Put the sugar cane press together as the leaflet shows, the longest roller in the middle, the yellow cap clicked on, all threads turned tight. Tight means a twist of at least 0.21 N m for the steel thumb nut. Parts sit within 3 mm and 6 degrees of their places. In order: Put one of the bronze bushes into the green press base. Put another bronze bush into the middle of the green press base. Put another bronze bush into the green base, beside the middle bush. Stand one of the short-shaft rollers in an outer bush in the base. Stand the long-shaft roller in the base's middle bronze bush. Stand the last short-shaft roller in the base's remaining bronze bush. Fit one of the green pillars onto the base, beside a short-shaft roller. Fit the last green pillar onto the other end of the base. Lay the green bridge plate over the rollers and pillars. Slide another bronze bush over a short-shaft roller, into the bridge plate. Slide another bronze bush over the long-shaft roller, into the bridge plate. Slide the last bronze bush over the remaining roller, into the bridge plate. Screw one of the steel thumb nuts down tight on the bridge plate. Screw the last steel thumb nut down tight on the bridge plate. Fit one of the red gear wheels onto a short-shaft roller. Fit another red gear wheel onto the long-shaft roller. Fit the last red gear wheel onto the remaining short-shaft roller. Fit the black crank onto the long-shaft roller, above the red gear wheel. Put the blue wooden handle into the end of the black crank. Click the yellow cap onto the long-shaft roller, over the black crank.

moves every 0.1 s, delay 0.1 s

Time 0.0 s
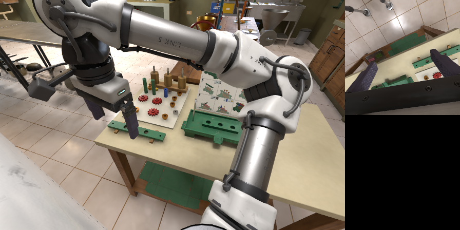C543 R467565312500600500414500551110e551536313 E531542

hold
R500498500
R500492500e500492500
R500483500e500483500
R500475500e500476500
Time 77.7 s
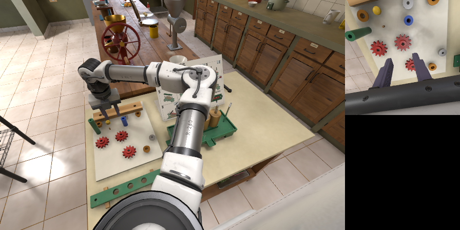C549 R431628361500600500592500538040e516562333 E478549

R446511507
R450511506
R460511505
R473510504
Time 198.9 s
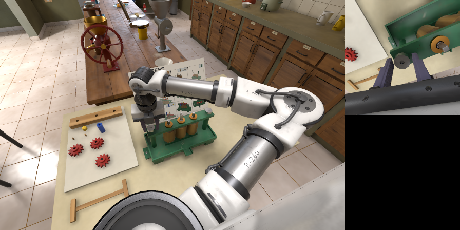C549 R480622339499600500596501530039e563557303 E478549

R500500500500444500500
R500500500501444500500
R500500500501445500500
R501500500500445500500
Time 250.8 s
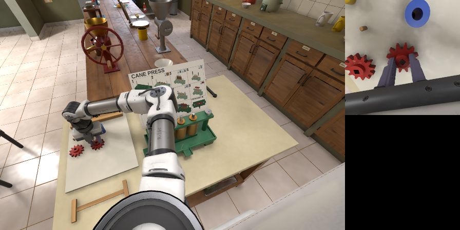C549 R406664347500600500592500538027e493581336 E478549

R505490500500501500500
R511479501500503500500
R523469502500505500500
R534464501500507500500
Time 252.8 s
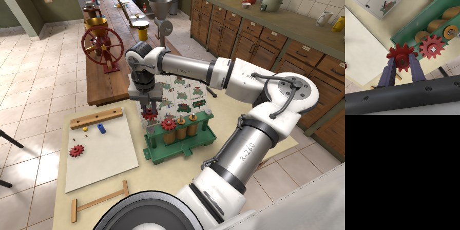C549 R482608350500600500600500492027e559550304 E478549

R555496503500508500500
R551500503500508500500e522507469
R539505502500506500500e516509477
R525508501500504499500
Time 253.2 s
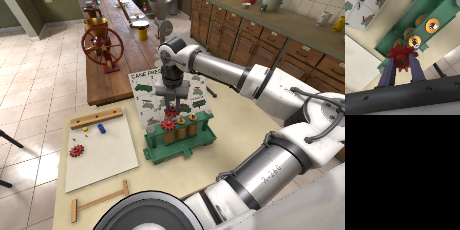C549 R504607351499600500598501481027e570552290 E478549

R512505501
hold
R500499500
hold
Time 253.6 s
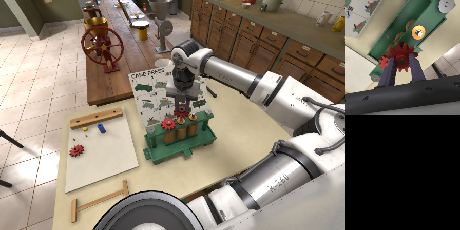C549 R511609352500600500597500478027e572553286 E478549

R499500500
R500501500
R500503500
R500505500
R500506500
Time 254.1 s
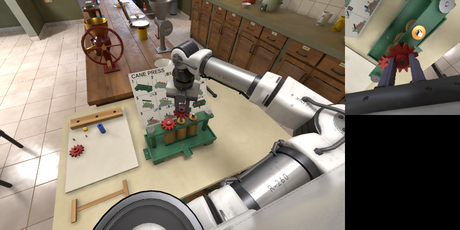C549 R511609352500600500597500478027e572553286 E478549

R500505499
R500505499
R500505500
R500506500
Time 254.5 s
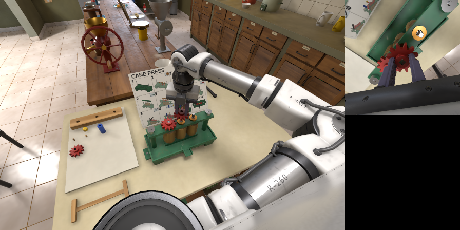C549 R511612351500600500597500478027e573555286 E478549

R499505500
R500505500
R500505500
R500506500
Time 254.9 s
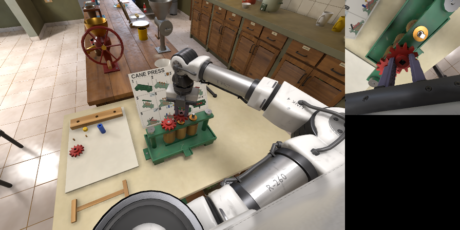C549 R511614352500600500597500478027e573556287 E478549

R500506500
R500505500
R500505500
R500505500
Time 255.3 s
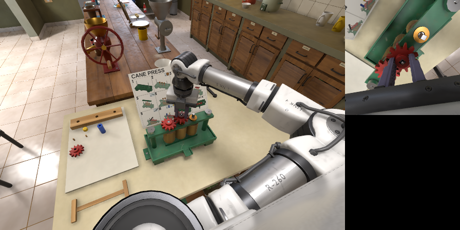C549 R511617351500600500597500478027e573557287 E478549

R500505500
R500505500
R500505500
R500506500
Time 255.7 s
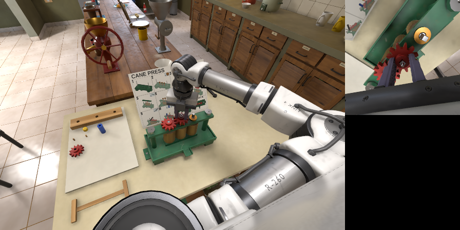C549 R511619352500600500597500478027e573558287 E478549

R500504500
hold
R501500500
hold
hold
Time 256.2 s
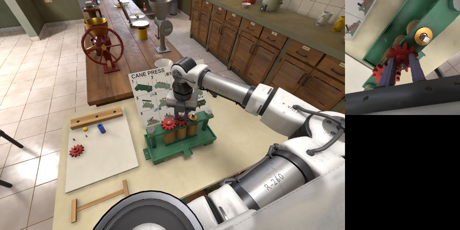C549 R511621351500600500597500478027e573559287 E478549

R500501500500500500513
hold
hold
hold
hold
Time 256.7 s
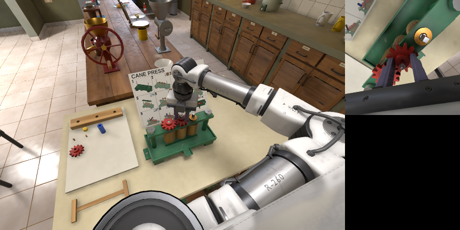C549 R511621352500600500597500478039e573559287 E478549

hold
R500494500
R500483500
R495470499500499500500
R485462497500497500500
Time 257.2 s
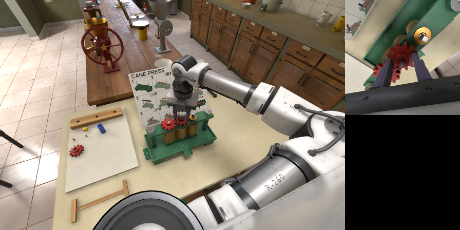C549 R511618351500600500597500478040e573557286 E478549

R471469496500494500500
R457488495500493500500
R448507494500493500500
R445518494500493500500e477506536
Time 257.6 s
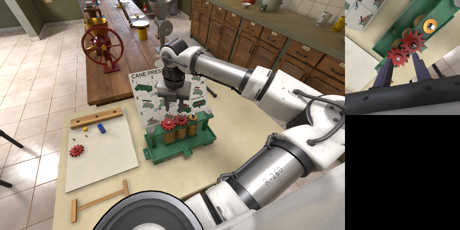C549 R500607350500600500599500484040e569551292 E478549

R446522494500493500500
R447523494500493500500
R448523494500493501500
R448523494500493501500
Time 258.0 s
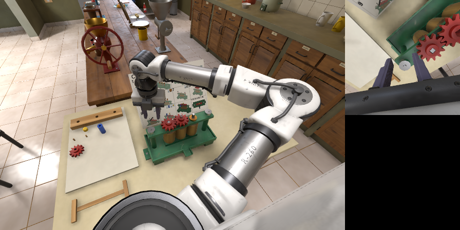C549 R478615348501600500600499494040e558554307 E478549

R448522494500493501500
R447522495500493500500
R447522494500493500500
R447523494500493500500e454515528
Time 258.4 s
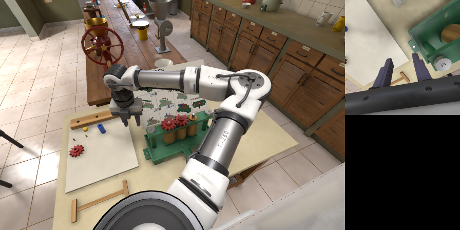C549 R457625345500600500600500504040e543557320 E478549

R448522494500493501500e455517524
R448522495501493501500
R447522494501493501500
R447522494500493500500
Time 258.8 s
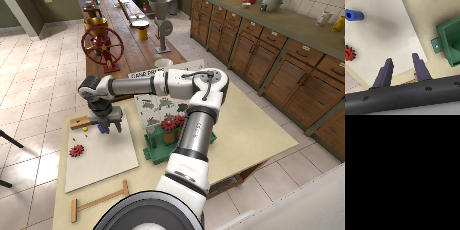C549 R435634343500600500599500514040e524563331 E478549

R447522494500493500500
R447522494500493501500
R447522494500493501500
R448522494501493501500
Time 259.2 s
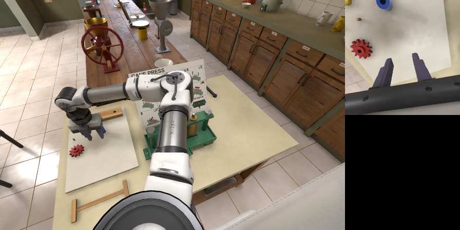C549 R414643341500600500597500524040e502569336 E478549

R449523494501493501500
R450523494500493501500
R457521496500494500500
R468518497500496500500
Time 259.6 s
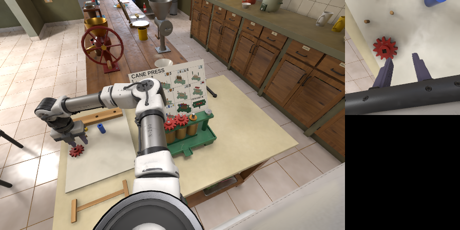C549 R393653338500600500594500534040e481575335 E478549

R482512498501498501500
R492505500501499501500
hold
R500500500
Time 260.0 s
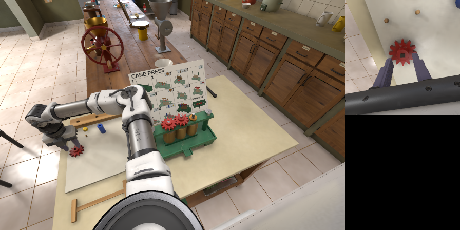C549 R384658337500600500593500538040e472579333 E478549

hold
R501504500
R501511501
R501515502
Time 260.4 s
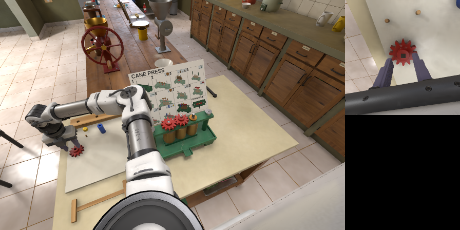C549 R384658337500600500593500538040e472579333 E478549

R500515501
R500510500
hold
hold
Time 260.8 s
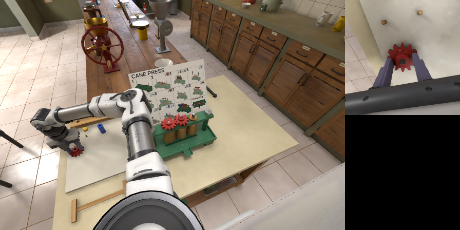C549 R384664338500600500593500538040e471582333 E478549

hold
R500500500500500500460
hold
hold
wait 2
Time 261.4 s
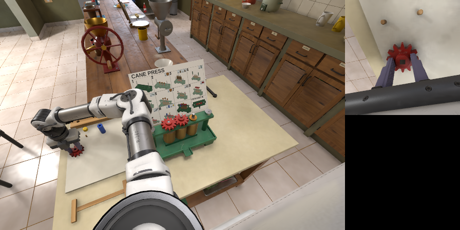C549 R384664338500600500593500538027e471582333 E478549

hold
R503495501
R509485501500499500500
R520475503500497500500
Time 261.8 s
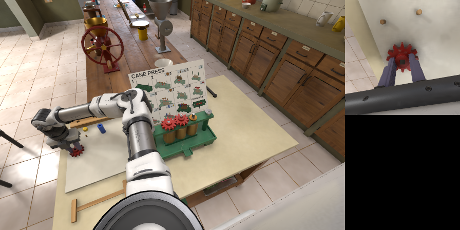C549 R385663338500600500593500538027e472582333 E478549

R533468505500496500500
R544468507500495500500e546483508
R549468507499495500500
R550469506499495500500
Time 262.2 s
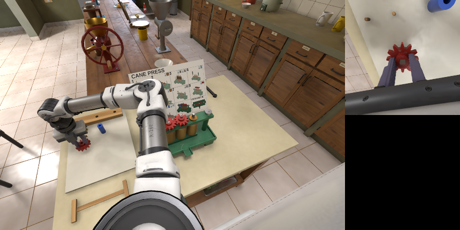C549 R399651340499600501590500543027e485575336 E478549

R550469506500495499500
R550470507500495499500
R550470507500495499500
R551470507500495500500
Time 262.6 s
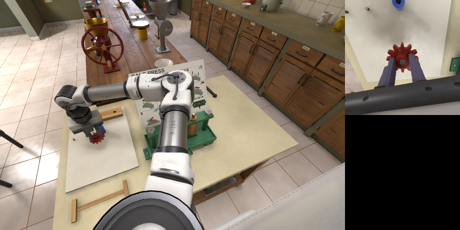C549 R419639342500600500587500549027e505567335 E478549

R550470507500495500500
R550470507499495499500
R550470507499495499500
R549470507500495500500
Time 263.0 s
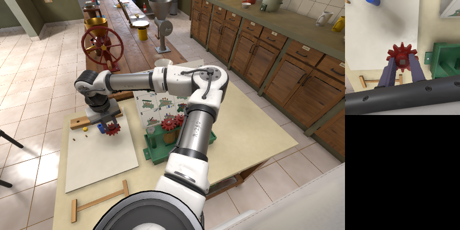C549 R439627345500600500583500555027e525560330 E478549

R550470507500495500500
R550471507500495500500
R551472507500495499500
R552475507500495499500
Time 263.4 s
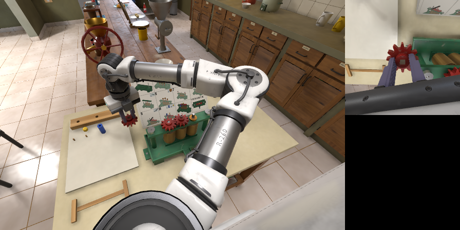C549 R460615348499600500579500561027e543555319 E478549

R553478507500495499500e535499470
R554482507500495500500
R555486508500495500500
R557489508500495500500
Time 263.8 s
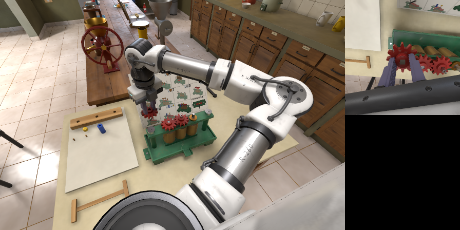C549 R482606351500600500575500567027e558554307 E478549

R557492508500495500500
R557496509500495500500
R557499509500495499500
R555506508500496499500
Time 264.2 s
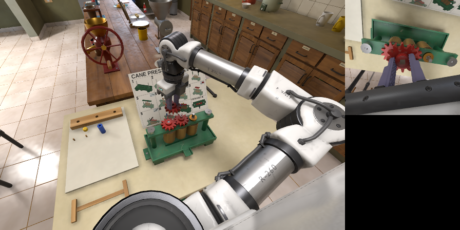C549 R505604354499600500570500572027e569556294 E478549

R551515507500496500500
R539522505500496500500
R522524503500497500500
R508519502500498499500
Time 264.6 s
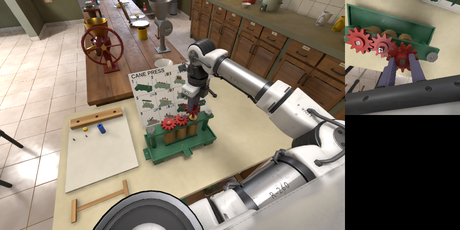C549 R523611356499600500565500576027e575561284 E478549

hold
hold
hold
hold
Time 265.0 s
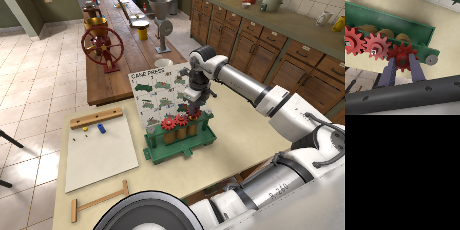C549 R524614357500600500564500577027e576563283 E478549

R500500499
R500502499
R500504499500501500500
R500505500
R500505500
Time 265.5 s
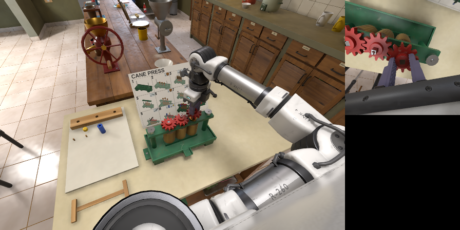C549 R524615356500600500565500576027e576564283 E478549

R500505500
R500505500
R500506500
R500506500
